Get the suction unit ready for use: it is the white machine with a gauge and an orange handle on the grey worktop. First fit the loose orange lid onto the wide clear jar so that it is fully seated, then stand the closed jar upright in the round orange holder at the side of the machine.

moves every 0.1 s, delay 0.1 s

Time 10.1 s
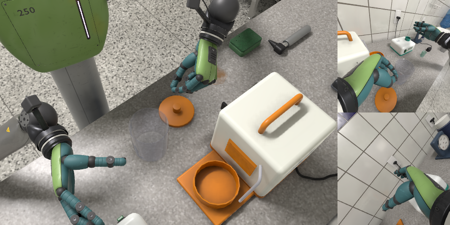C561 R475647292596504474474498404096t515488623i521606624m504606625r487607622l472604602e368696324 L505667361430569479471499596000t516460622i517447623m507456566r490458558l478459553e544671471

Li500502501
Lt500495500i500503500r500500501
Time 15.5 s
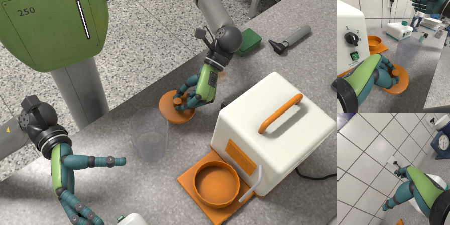C561 R475647292596504474474498403096t515488623i521606624m504606625r487607622l472604602e368696324 L509696371428568489485500599008t515469624i515436625m507456564r490459557l478459551e525684481

L497453495500504501500r500499499
L495455493500504501500
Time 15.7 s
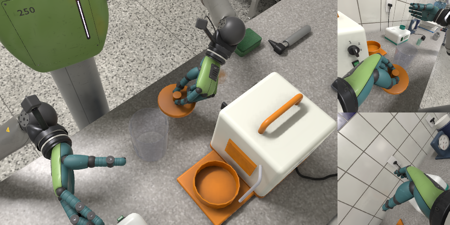C561 R475647292596504474474498403096t515488623i521606624m504606625r487607622l472604602e368696324 L508686370428569491487500599008t515469624i515436625m507455563r490458557l478458551e531681479

L491458487500504500500
L487466480500503500500
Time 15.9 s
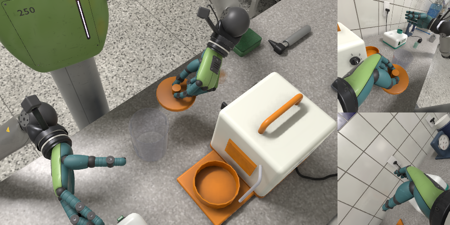C561 R475647292596504474474498403096t515488623i521606624m504606625r487607622l472604602e368696324 L507676369427568493490500599008t515469624i515436625m507455563r490458556l478458551e537677475

L483481475500503501500
L480493472
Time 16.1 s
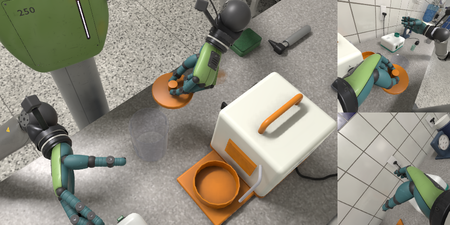C561 R475647292596504474474498404096t515488623i521606624m504606625r487607622l472604602e368696324 L504668364428569495493500600008t515469624i515436625m507455563r490458556l478458551e546670469

L481499470499501501500e520486467
L481502470499502500500e511508459
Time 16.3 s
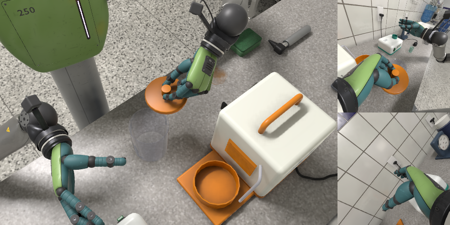C561 R475647292596504474474498404096t515488623i521606624m504606625r487607622l472604602e368697324 L500666359427568497495499600008t515469624i515436625m507455563r490458556l478458551e552664463

L482505472
L484509476500501500500
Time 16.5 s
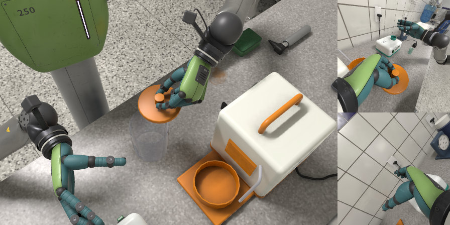C561 R475647292596504474474498404096t515488623i521606624m504606625r487607622l472604602e368697324 L496666352427568497496500600008t515469624i515436625m507455563r490458556l478458551e555665454

L488512483
L492511490499500500500
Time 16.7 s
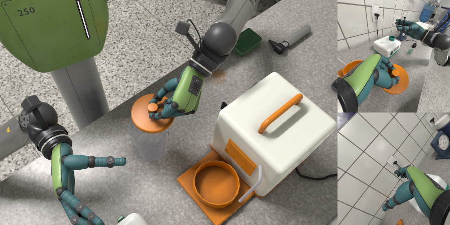C561 R475647292596504474474498404096t515488623i521606624m504606625r487607622l472604602e368697324 L492668347427568498497499600008t515469624i515436625m507455563r490458556l478458551e555669446

L496508495
L499504498
